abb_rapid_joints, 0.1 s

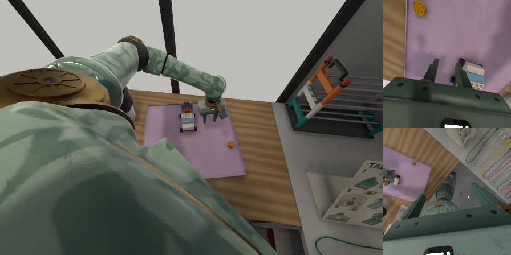R joints 128 34 -97 105 -98 116 -148, 391 -130 521, 0 0 -100, 0 -100 0, 110. L joints 71 52 -98 94 95 -78 126, 440 303 122, 0 0 -100, -85 53 0, 39. Torso joints 420. Base. Head 47 56. Camera 88 52 685, 38 41 -83, 73 -68 0
T_ROB_R: MoveAbsJ [127.9,33.8,-97.2,105.1,-98.2,116.3,-148.2], vmax, fine, tool0;
T_ROB_R: g_MoveTo 110.0;
T_ROB_L: MoveAbsJ [71.4,52.3,-98.1,94.0,95.2,-77.5,125.9], vmax, fine, tool0;
T_ROB_L: g_MoveTo 39.4;
Set_torso [420.2];
Set_base [0.0,0.0,0.0];
Set_head [47.3,56.2];

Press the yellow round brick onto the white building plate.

T_ROB_R: MoveAbsJ [127.8,33.9,-97.2,105.1,-98.2,116.2,-148.2], vmax, fine, tool0;
T_ROB_L: MoveAbsJ [70.4,43.7,-98.4,90.0,93.8,-78.0,133.5], vmax, fine, tool0;
Set_base [0.1,-0.1,0.0];
Set_head [47.4,56.2];
